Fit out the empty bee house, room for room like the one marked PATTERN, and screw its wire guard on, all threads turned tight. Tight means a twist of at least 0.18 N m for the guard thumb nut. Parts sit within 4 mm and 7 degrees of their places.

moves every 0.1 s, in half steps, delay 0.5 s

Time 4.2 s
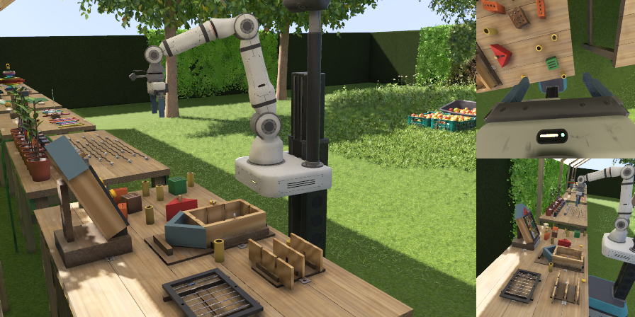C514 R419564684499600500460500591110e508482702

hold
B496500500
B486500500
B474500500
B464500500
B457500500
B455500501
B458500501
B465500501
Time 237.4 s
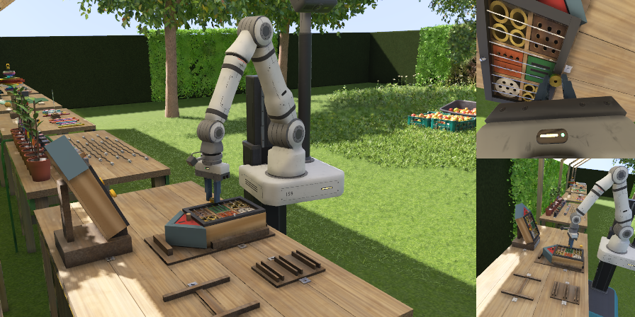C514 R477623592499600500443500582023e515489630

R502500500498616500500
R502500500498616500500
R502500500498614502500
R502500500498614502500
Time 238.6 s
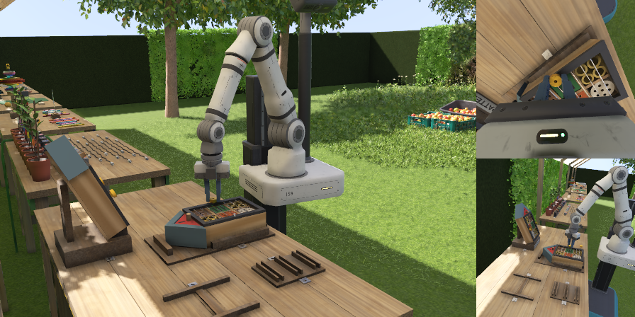C514 R477623592499600500597501475023e515489630

R500500500500500502510
hold
R500500500500500500500
hold
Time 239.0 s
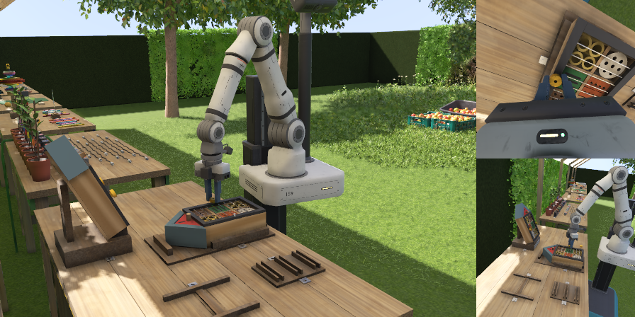C514 R477623592499600500585500448023e515489630

hold
hold
R500498500500474500500
R500500500500430500500
R500500500500396500500
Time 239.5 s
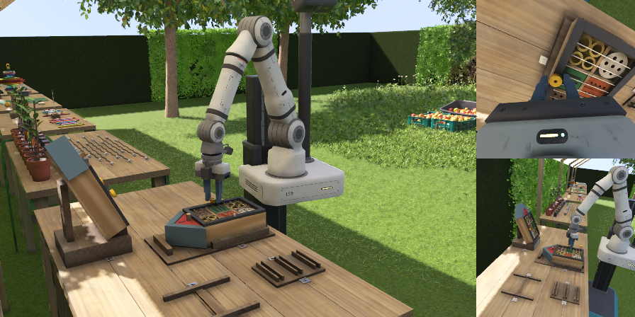C514 R477623592499600500585501447033e515489630

R500500500500386500500
R500500500502384500500
R500500500502384500500
R500500500500384500500
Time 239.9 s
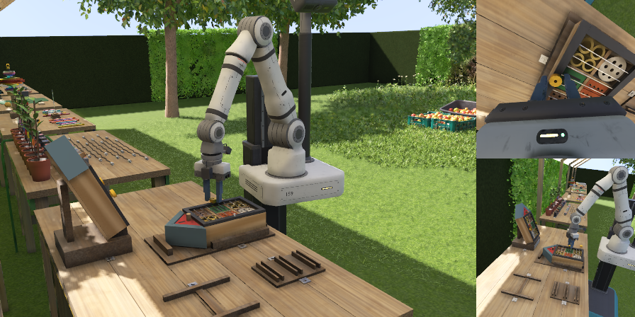C514 R477623592499600499598501478033e515489630

R500498500500384498500
R500498500502384498500
R500500500502384500500
R500500500500384500500
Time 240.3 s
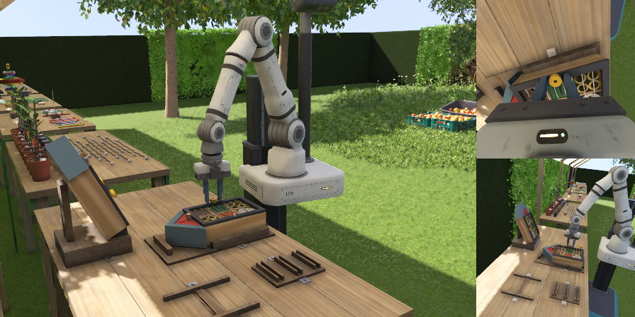C514 R477623592499600500586501551033e515489630

R500500500500384500500
R500500500500384500500
R500500500502384500500
R500500500502384500500
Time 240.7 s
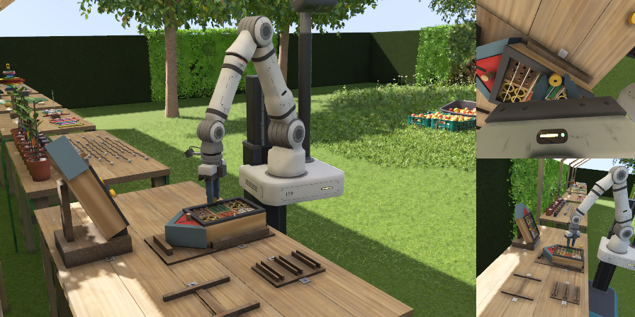C514 R477623592499600500518500598033e515489630

R500500500502384498500
R500500500500384498500
R500500500500384500500
R500500500500384500500
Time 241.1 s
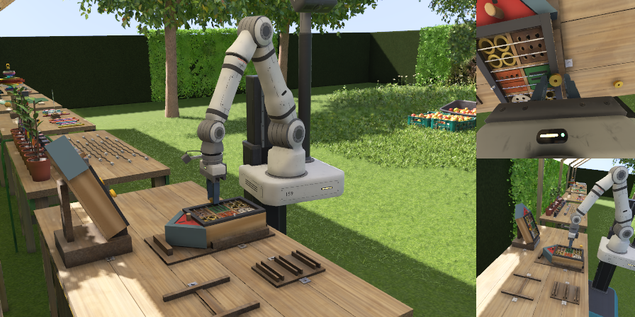C514 R477623592499600499438500578033e515489630

R500500500502384500500
R500500500500384500500
R500498500500384500500
R500498500500410500467
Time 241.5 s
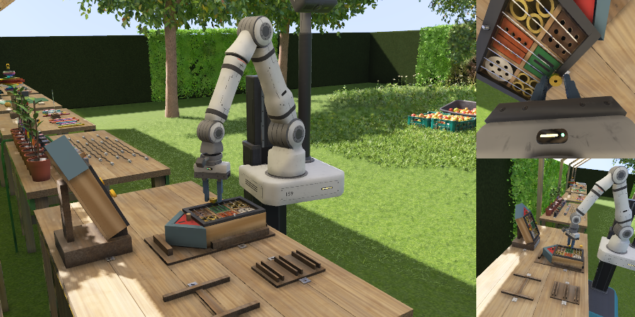C514 R477623592499600499400499504033e515489630

R500500500500454500500
hold
hold
hold
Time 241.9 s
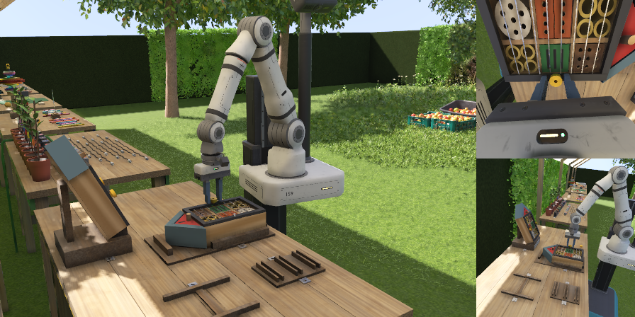C514 R477623592499600499431499427033e515489630

hold
hold
hold
R500500502500548500500
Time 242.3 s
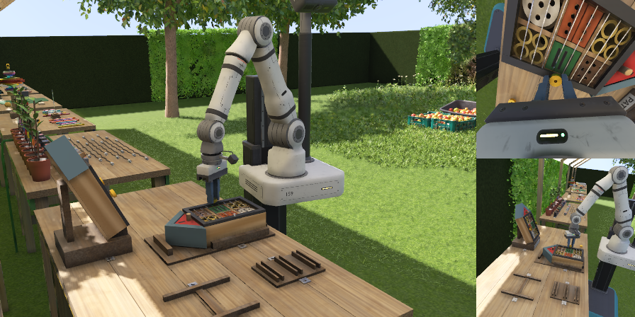C514 R477623592499600499448499415023e515489630

R500500502500594500500
R500500502500614500500
R500500502500616500500
R500500502500616500500
R500500502500616500500
R500500502500616502500
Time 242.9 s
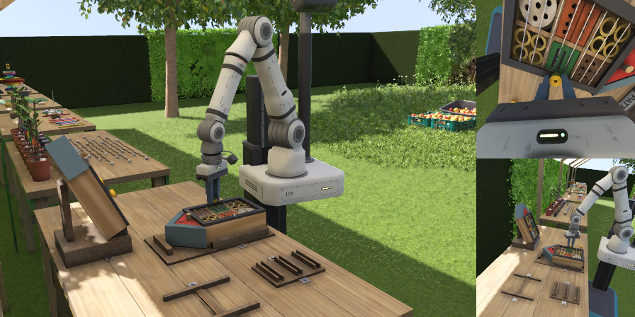C514 R477623592499600499429499429023e515489630

R500500502500616502500
R502500502500616502500
R502500502500616502500
R502500502500616502500
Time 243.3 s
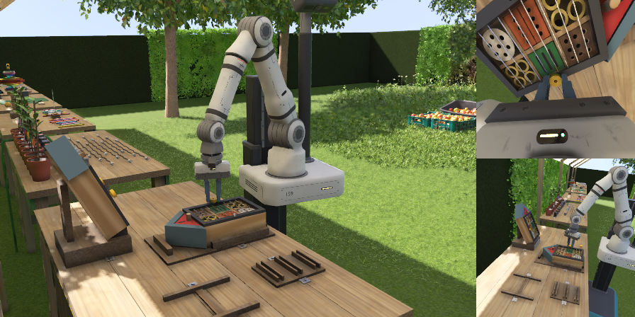C514 R477623592499600500400499506023e515489630

R502500500498616500500
R502500500498614500500
R502500500498610500500
R502500500500584500500
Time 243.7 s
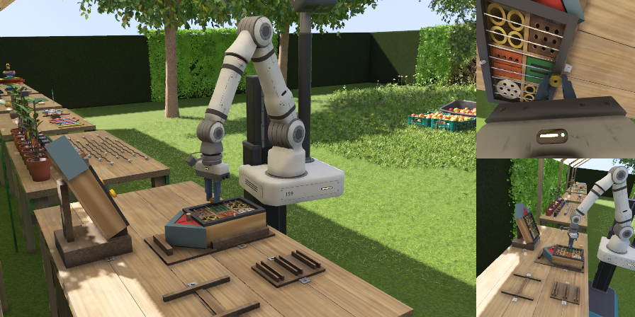C514 R477623592499600500447500585023e515489630

R502500500500556500500
R502500500500542502500
R502500500500538502500
R502500500498538500500
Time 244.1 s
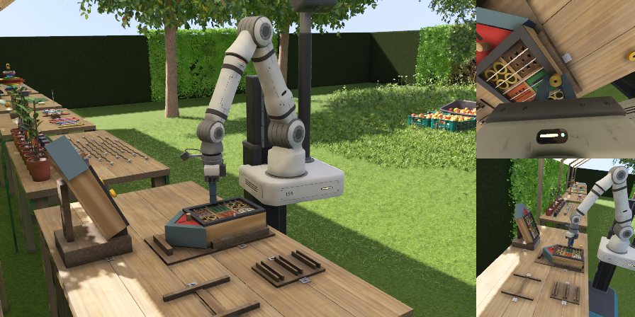C514 R477623592499600500517500599023e515489630

R502500500498538500500
R502500500500538500500
R502500500500536500500
R500500500500524500500
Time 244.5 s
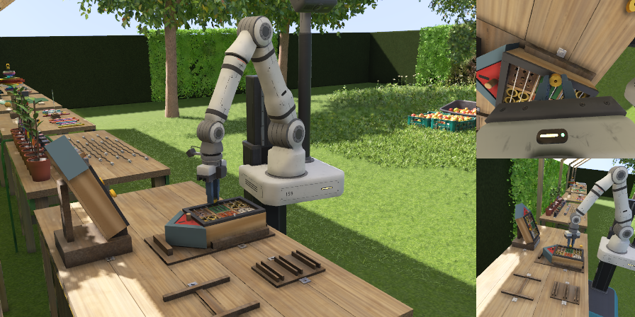C514 R477623592499600500556501583023e515489630

R500500500500512500500
hold
hold
R500500500500504500515
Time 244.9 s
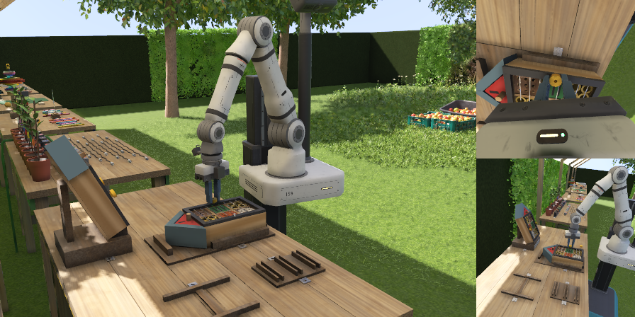C514 R477623592499600500577501564023e515489630

hold
hold
hold
hold
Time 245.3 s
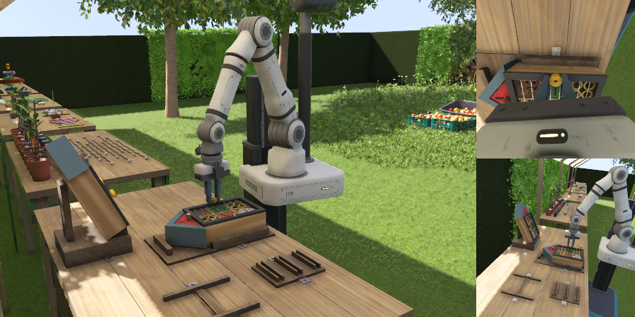C514 R477623592499600500579501561023e515489630

hold
R500484500
R500468500
R500460500
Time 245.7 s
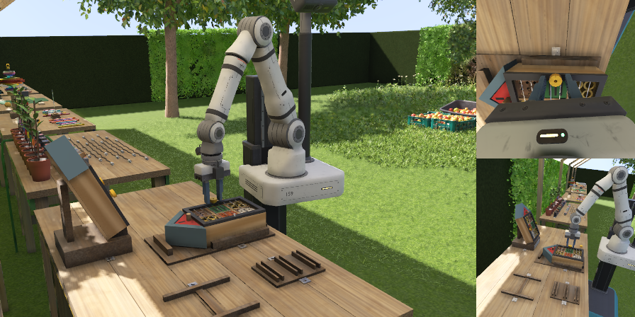C514 R477623592499600500580501560038e515489630

R500460500
R500466500
R500476500
R500488500
R500496500
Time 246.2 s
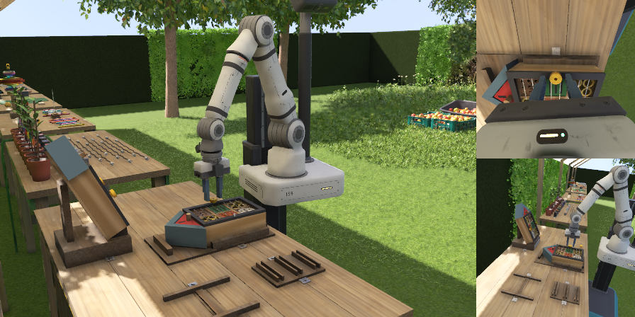C514 R477618592499600500580501559038e518487633

hold
hold
R496500500 B503501501
B512501502
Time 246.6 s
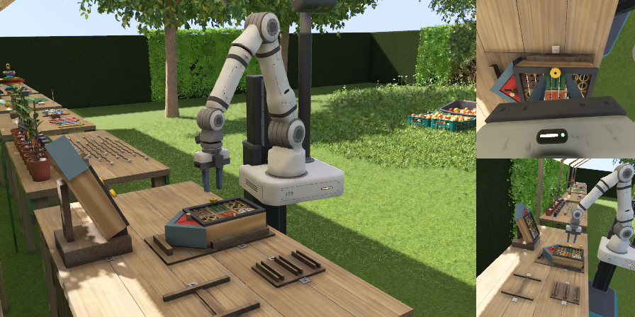C514 R477613592499600500580501559038e522485637

B524501501
B534500496
B541499494
B543499494
B539498494
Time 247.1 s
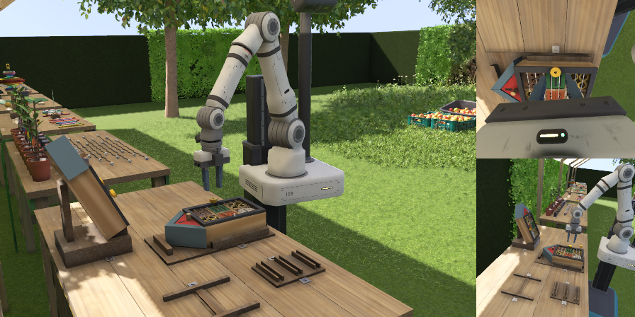C514 R478612590499600499580501560038e523485634

B532498494
B522498494
hold
hold
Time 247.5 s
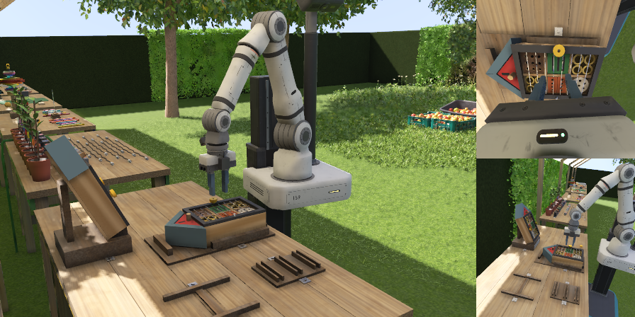C514 R484613576499600500579501561038e529485619

hold
hold
R500500500500498500500 B500500500
R490500517500490500500
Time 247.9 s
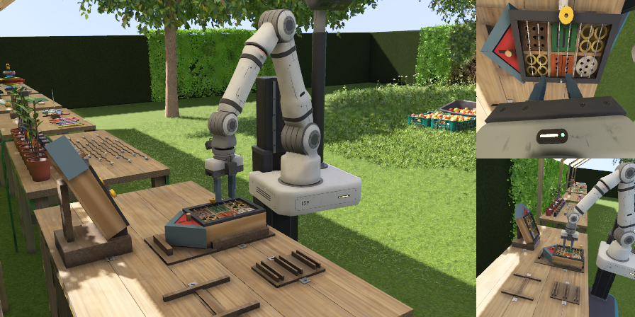C514 R488613565499600500580501560038e532485610

R480502536500482500504
R473504554500468500500
R467504569500452500500
R464504585500438498500
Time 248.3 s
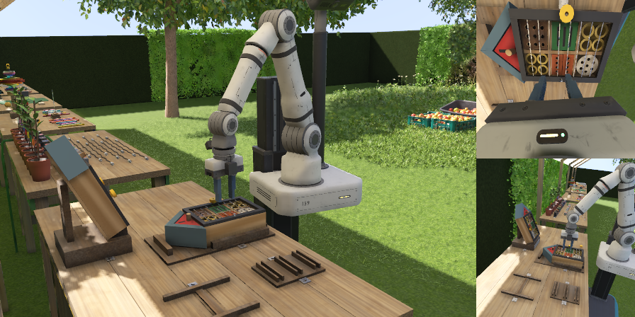C514 R488613565499600500580501560038e532485610

R463504593500428498500
R467504593500422500500
R473506590500420500500
R478506588502422500500
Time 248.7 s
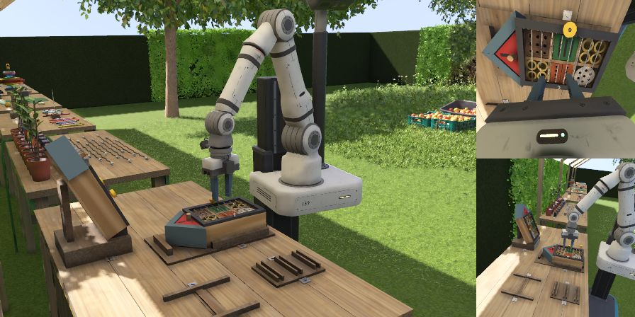C514 R483613574499600499567501574042e531485614

R482506589502422500500
R486508587502420500500
R488510587500420500500
R491514592500422500500
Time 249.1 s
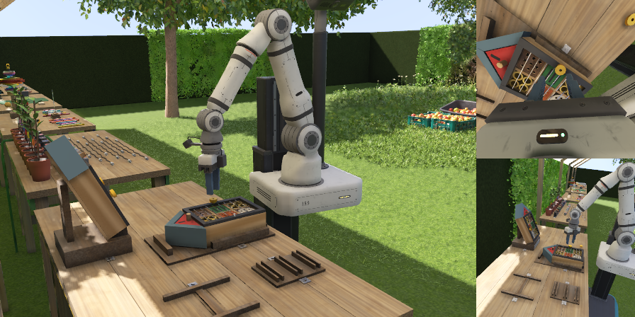C514 R476614594500600499520501598042e529484621

R497518594502422500500
R501524597502422500500
R503532597502426500500
R506540587500438500500
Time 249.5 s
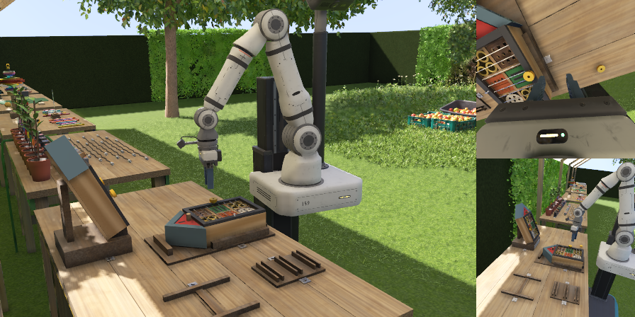C514 R472616612500600499463501593042e527484627

R509546571500452500500
R507548549502466500500
R505548531502478500500
R503540514502488500500
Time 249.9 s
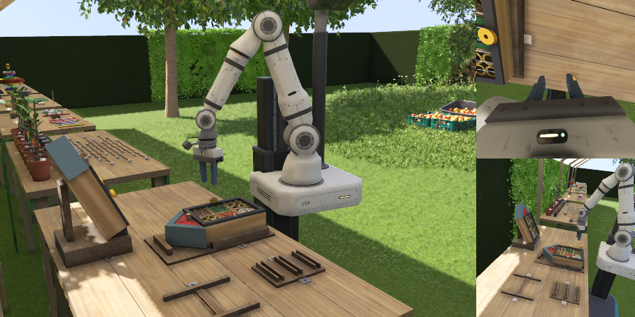C514 R471620633500600499419500558042e522485634

R500530504
R500516500
hold
hold
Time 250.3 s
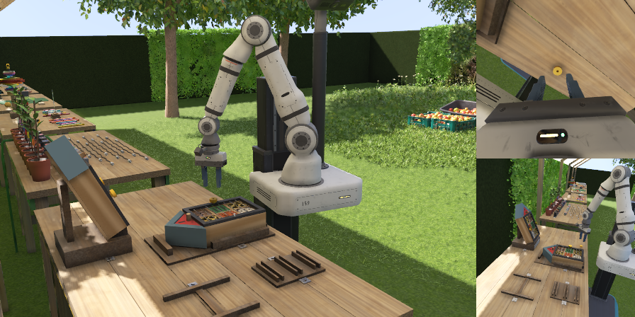C514 R473631647500600500404500528042e513490641

hold
hold
hold
hold
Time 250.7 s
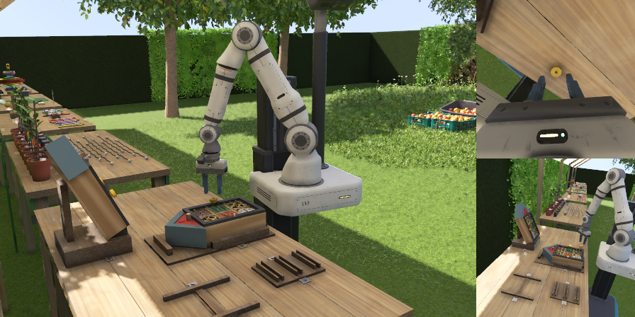C514 R472636648500600500403500526042e508492642

R498518498500490500500
R496538496498482500500
R494542495
R498534500500496502500
R502520500
R500512500
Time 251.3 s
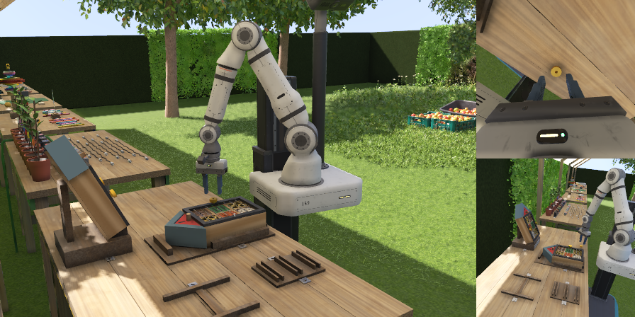C514 R473637648500600501403500524042e507492642

hold
hold
R500498500500500500460
R500498500500500500460
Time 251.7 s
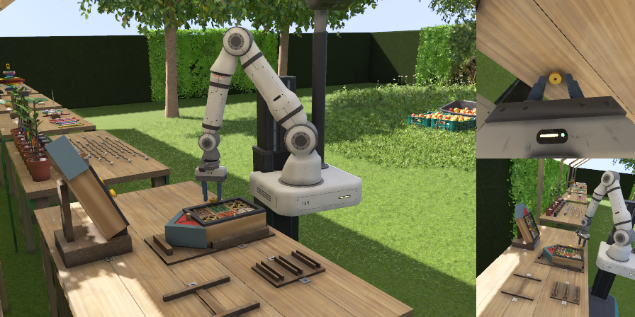C514 R472644647500600500402500518042e500497643

R500500500500500500460
R500500500500500500466
hold
hold
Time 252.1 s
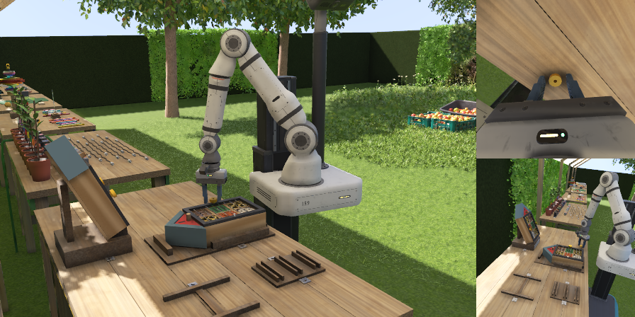C514 R472645647500600500402500518042e499498643

hold
hold
R500482498500498500500
R501462494500494500500
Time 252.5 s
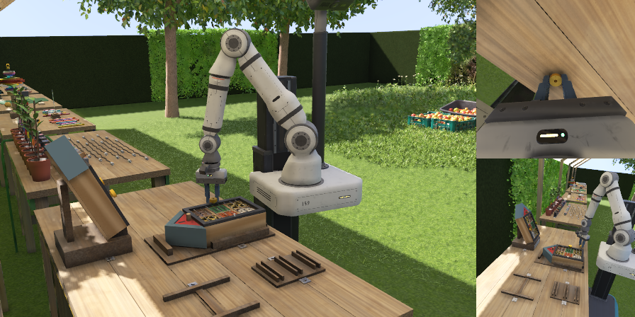C514 R472645647500600500402500518023e499498643

R500444478500484500500
R500436460500472500500
R498432434500454500500
R500436412500438498500
R503446402500428498500
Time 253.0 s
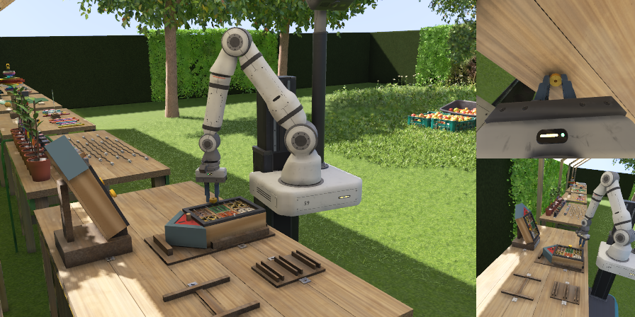C514 R472640646499600500401499515023e503495642

R505456404500424500500
R509464408498424500500
R512470411498424500500
R514474411498422500500
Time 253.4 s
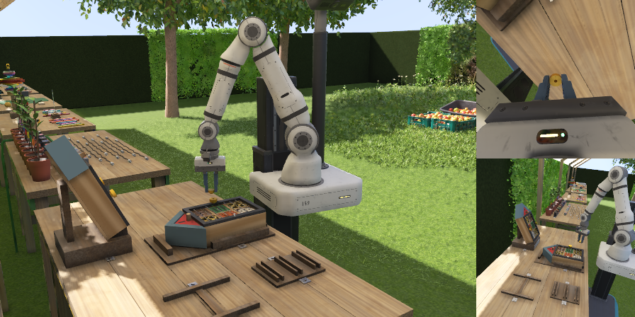C514 R472627633500600501401500484023e517487633

R518476413498422500500
R522480416500424498500
R524480414500424498500
R528482412498422500500
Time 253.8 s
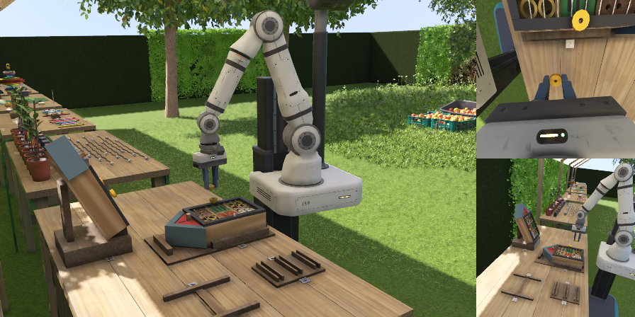C514 R474619614499600501425500434023e526484626

R532482413498422500500
R539484411498424500500
R541484409498428498500
R542486418498438498500
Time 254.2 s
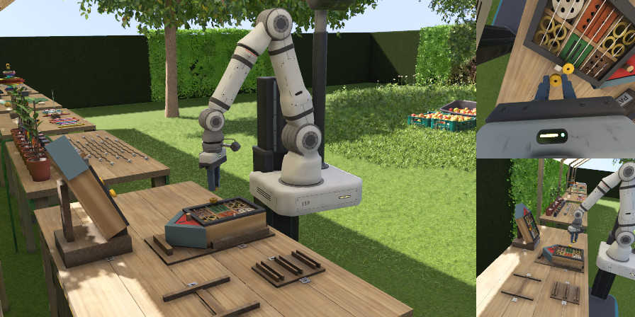C514 R479614595499600501472501404023e531484621

R539490427500448500500
R534502441500460500500
R526514456498472498500
R514522477498486498500
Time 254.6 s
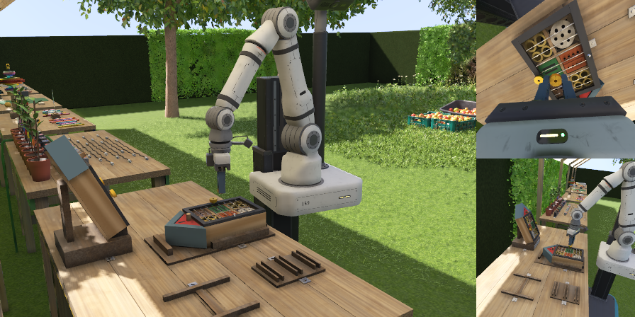C514 R487610576498600500527501404023e535483617

R505522492
R502516500
hold
hold
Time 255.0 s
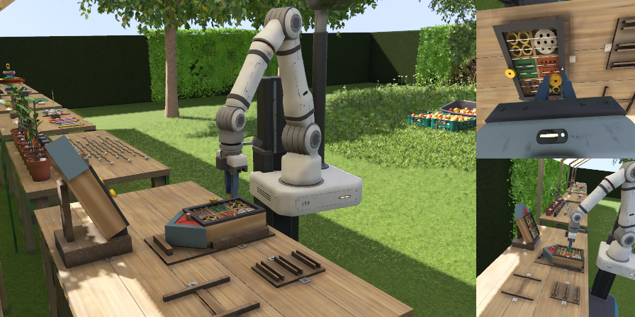C514 R494610564499600500555501417023e536484612

hold
hold
hold
hold
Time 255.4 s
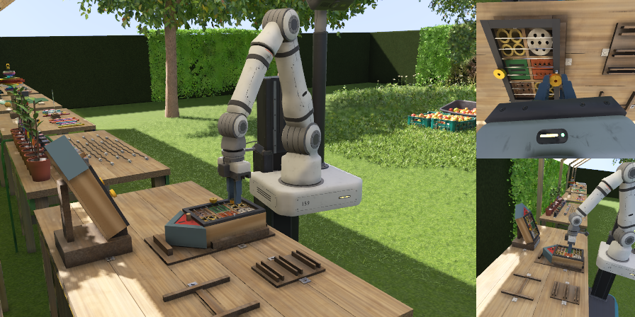C514 R495614563499600500557500418023e535485610

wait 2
R500516496
R501530494
R500532496
R500522500
R500516502
R500512500
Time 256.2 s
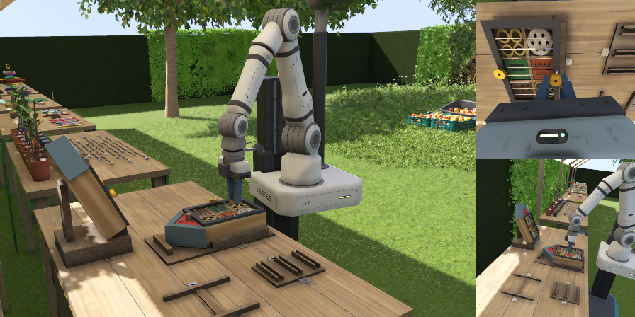C514 R495616562499600500557500418023e534485609

R500510500
R500508500
R500506500
hold
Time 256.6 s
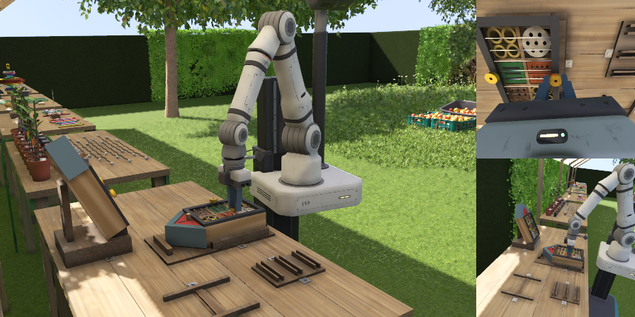C514 R495620562499600500557500418023e531487605

hold
R500500500500546500500
R500502500498592502500
R500502500498610502500
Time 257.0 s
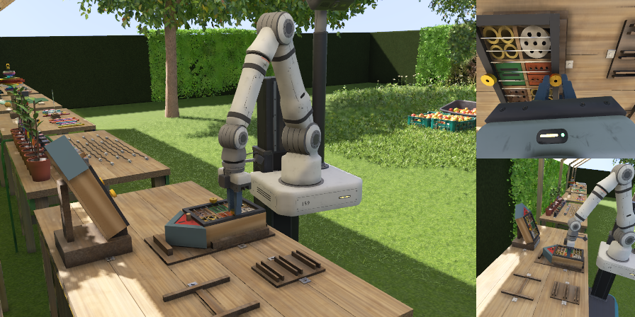C514 R495622562499600500557500418023e530488604

R500500500498610500500
R500500500498612500500
R500502500498612500500
R500502500498612500500
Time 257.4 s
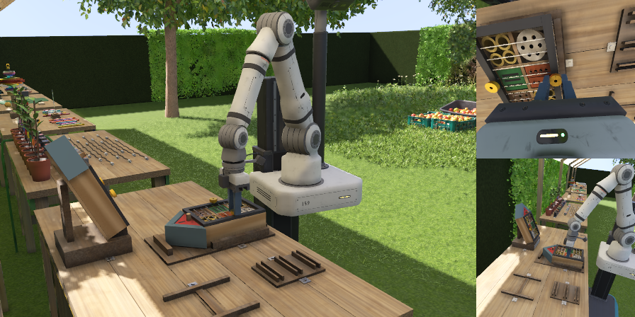C514 R495622562499600499527500404023e530488604

R500502502498612500500
R500500502498612500500
R500500502498612502500
R500500502500614502500
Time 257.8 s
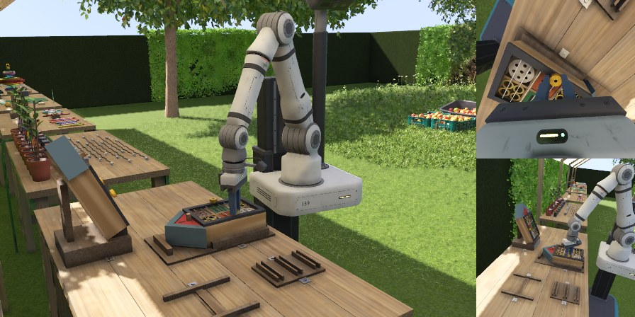C514 R495622562499600500448499414023e530488604

R502500502500614500500
R502500502498612500500
R502500502498612500500
R502500502500612500500
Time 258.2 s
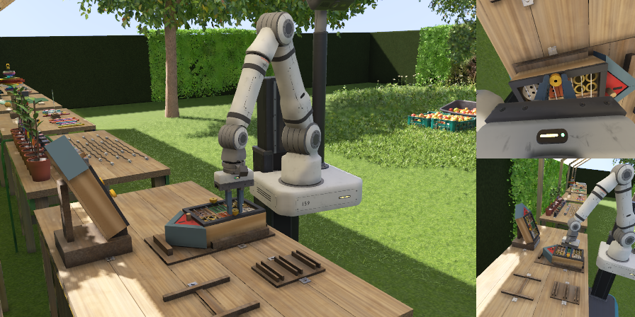C514 R495622562499600499400499490023e530488604

R502500502500612500500
R502500502498612500500
R502500500498612500500
R502500500498612500500
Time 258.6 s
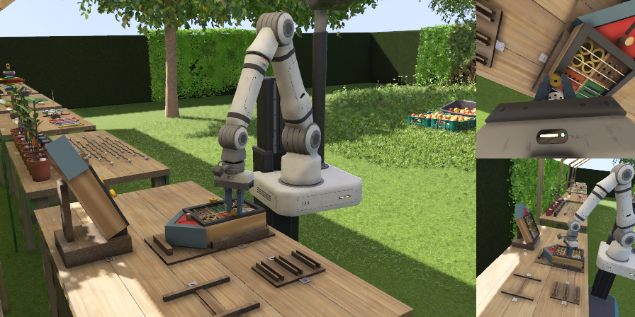C514 R495622562499600499419500559023e530488604

R502500500498612500500
R502500500498612500500
R502500500498612500500
R502500500498612502500
